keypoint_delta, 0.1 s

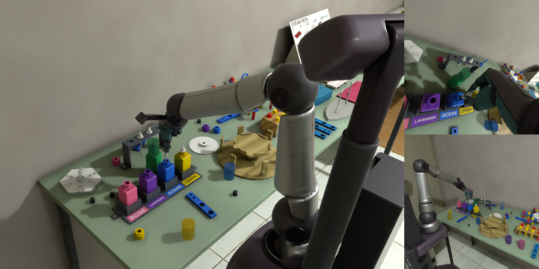R -74 718 987, 0 100 1, -28 -1 96, 1, tips 16 35 125, 16 57 126, 7 45 63, -10 43 56, -22 41 51. Base. Camera 880, 3 56 83, 100 -5 0

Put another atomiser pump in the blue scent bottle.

R500530500499499504501499495t502510497i502490496m500500500r500500500l500500500
